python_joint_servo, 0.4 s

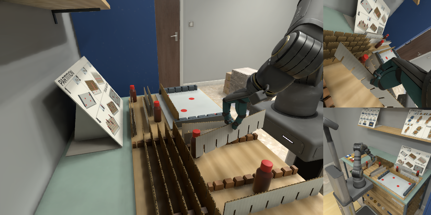R joints -30 18 9 103 -36 78 125, 413 150 144, -2 2 -100, 30 -95 -2, 0, tips 13 33 104, 18 44 105, 4 44 104. Torso joints 583. Base. Camera 662 514 402, -15 -89 -44, -98 19 -5
arm.servo_j([-0.530, 0.306, 0.150, 1.801, -0.633, 1.356, 2.181])
arm.gripper.move(0.000)
arm.move_thumb(0.013, 0.033, 0.104)
arm.move_index(0.018, 0.044, 0.105)
arm.move_middle(0.004, 0.044, 0.104)
torso.move(0.583)
base.move(0.000, 0.000, 0.000)

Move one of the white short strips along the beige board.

arm.servo_j([-0.582, 0.323, 0.153, 1.881, -0.528, 1.421, 2.464])
arm.move_thumb(0.014, 0.046, 0.099)
arm.move_index(0.017, 0.036, 0.101)
arm.move_middle(0.005, 0.041, 0.102)
